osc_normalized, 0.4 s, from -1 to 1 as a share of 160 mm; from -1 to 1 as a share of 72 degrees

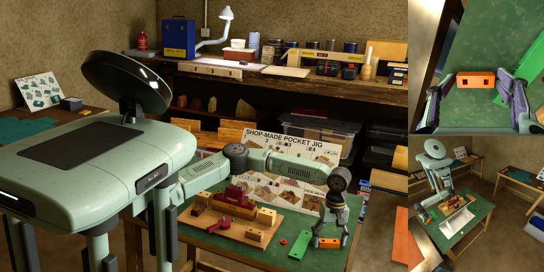R 579 -509 862, 1 0 -100, -46 89 0, 85. Base. Camera -629 -658 1691, 82 45 -36, 49 -87 2

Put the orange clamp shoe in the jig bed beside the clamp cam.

[0.000, 0.001, -0.002, 0.000, 0.000, 0.000, 0.32, 0.000, 0.000, 0.000]
